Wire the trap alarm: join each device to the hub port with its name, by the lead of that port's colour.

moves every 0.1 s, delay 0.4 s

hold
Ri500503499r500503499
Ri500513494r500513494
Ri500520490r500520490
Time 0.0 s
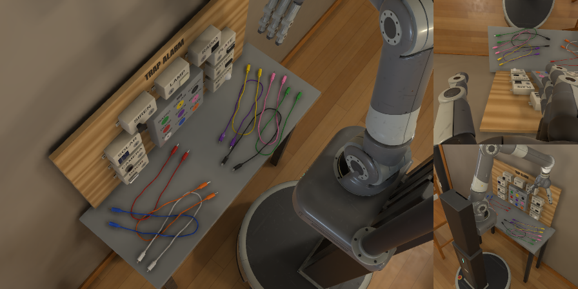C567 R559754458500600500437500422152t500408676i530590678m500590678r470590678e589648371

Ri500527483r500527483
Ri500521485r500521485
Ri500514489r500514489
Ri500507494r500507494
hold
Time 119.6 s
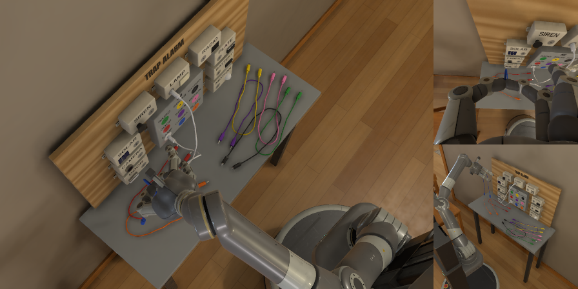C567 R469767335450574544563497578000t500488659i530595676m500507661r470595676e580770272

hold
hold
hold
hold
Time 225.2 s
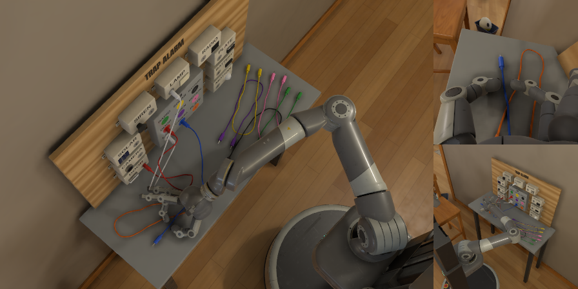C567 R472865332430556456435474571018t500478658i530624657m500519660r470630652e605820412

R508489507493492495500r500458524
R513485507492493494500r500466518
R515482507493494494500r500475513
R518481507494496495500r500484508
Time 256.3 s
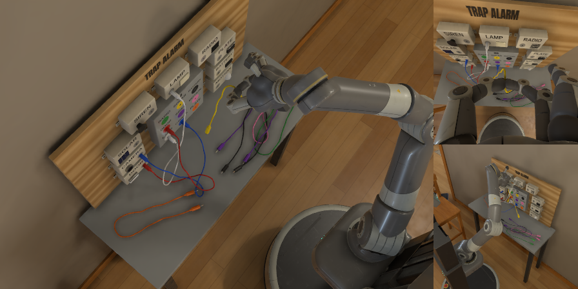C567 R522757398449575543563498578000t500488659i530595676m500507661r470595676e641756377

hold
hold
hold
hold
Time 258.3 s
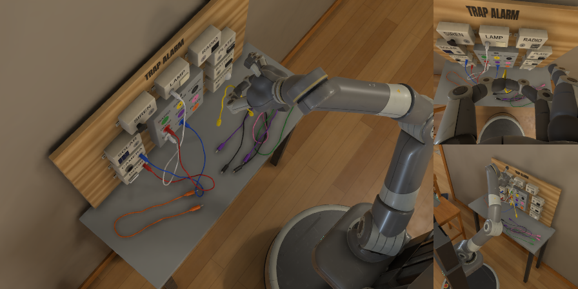C567 R522757398449575543563498578000t500488659i530595676m500507661r470595676e641756377

hold
hold
hold
hold
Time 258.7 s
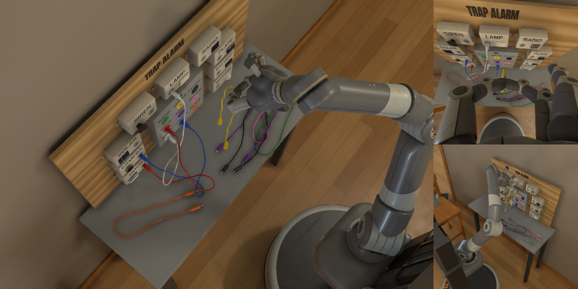C567 R522757398449575543563498578000t500488659i530595676m500507661r470595676e641756377

hold
hold
hold
hold
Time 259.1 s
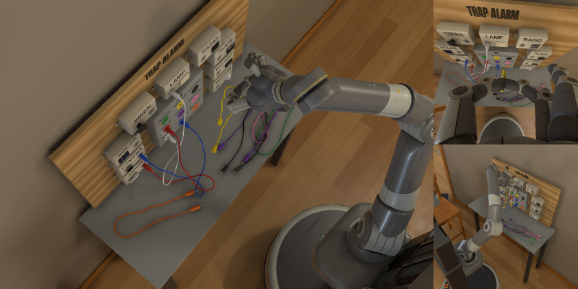C567 R522757398449575543563498578000t500488659i530595676m500507661r470595676e641756377

hold
hold
hold
hold
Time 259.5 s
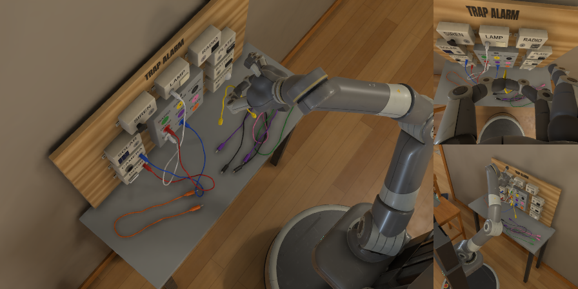C567 R522757398449575543563498578000t500488659i530595676m500507661r470595676e641756377

hold
hold
hold
hold
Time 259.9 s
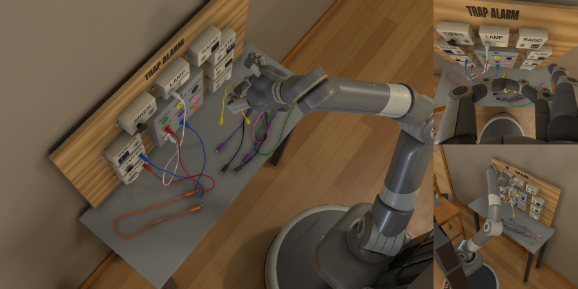C567 R522757398449575543563498578000t500488659i530595676m500507661r470595676e641756377

hold
hold
hold
hold
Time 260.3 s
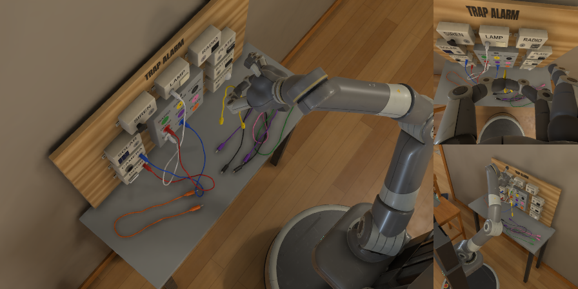C567 R522757398449575543563498578000t500488659i530595676m500507661r470595676e641756377

hold
hold
hold
hold
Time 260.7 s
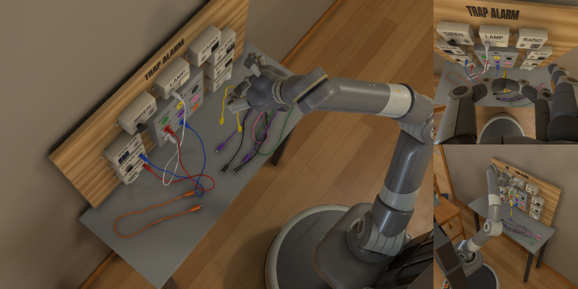C567 R522757398449575543563498578000t500488659i530595676m500507661r470595676e641756377

hold
hold
hold
hold
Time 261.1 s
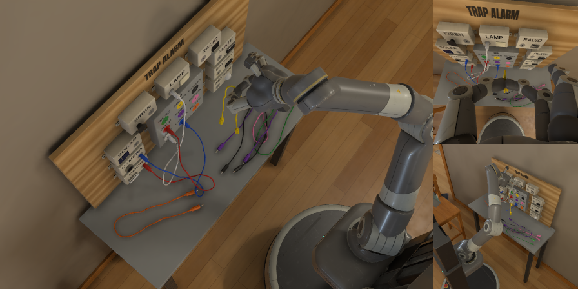C567 R522757398449575543563498578000t500488659i530595676m500507661r470595676e641756377

hold
hold
hold
hold
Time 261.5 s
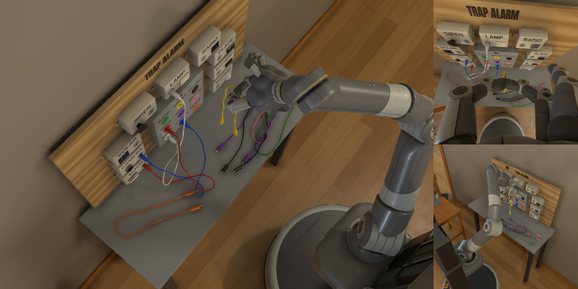C567 R522757398449575543563498578000t500488659i530595676m500507661r470595676e641756377

hold
hold
hold
hold
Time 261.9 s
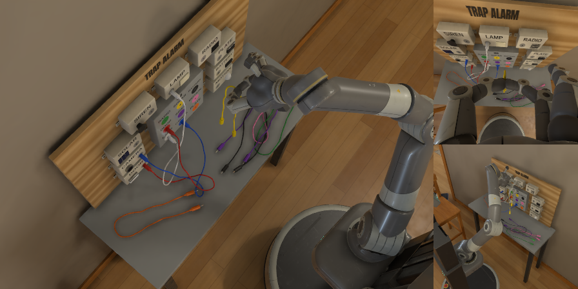C567 R522757398449575543563498578000t500488659i530595676m500507661r470595676e641756377

hold
hold
hold
hold
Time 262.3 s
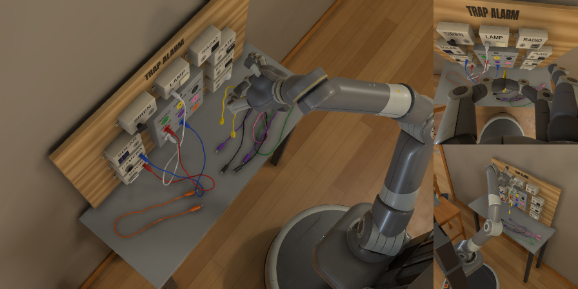C567 R522757398449575543563498578000t500488659i530595676m500507661r470595676e641756377

hold
hold
hold
hold
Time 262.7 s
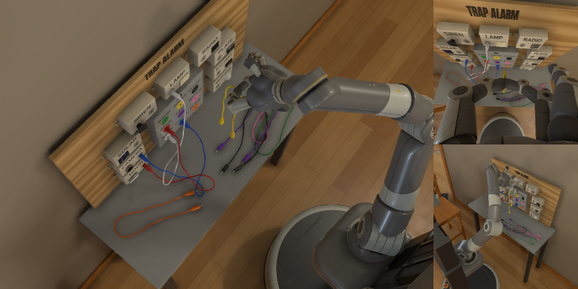C567 R522757398449575543563498578000t500488659i530595676m500507661r470595676e641756377

hold
hold
R497498489
R494496476501500500500
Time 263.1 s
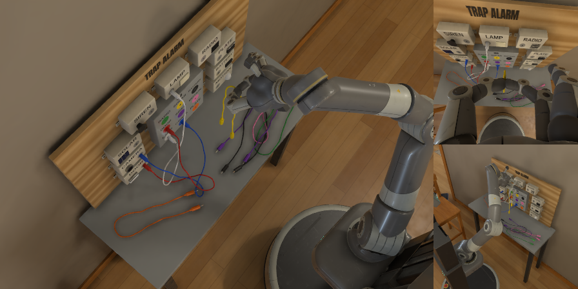C567 R522757398449575543563498578000t500488659i530595676m500507661r470595676e641756377

R490495464
R487495458501500500500t500508495m500486491
R484496455t500505496i500499500m500490494r500499501
R481497453t500505497m500492495
